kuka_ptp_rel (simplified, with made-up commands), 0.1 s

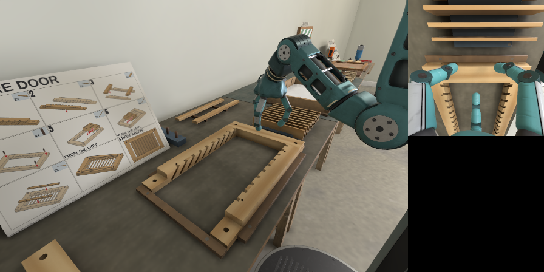R joints 18 -9 133 -9 -86 -167, 347 -104 70, 0 1 -100, -84 54 0, 80, tips 0 -48 152, 42 24 152, -42 24 153. Torso joints 710. Base. Camera 134 512 357, 54 -69 -48, -80 -61 -2

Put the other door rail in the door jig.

GRIP(79.8)
SET_base({forward 0.2, left 0.0, turn_left 0.37})
